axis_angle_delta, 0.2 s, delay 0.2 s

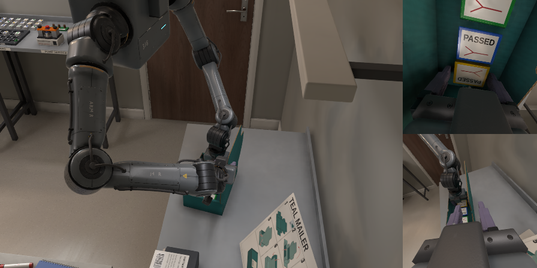R 373 -129 285, -3 87 -50, 100 3 0, 40. L 287 65 19, 0 0 -100, -100 -2 0, 87. Base. Camera 589 -1004 1169, -25 72 -64, 94 33 0

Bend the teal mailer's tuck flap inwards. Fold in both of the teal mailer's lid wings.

right position: 0.0 0.0 0.0
left position: -0.1 0.1 6.7; rotation: -1.00 0.02 0.08 0.7; gripper: 4.7
base: 0.0 0.0 0.0
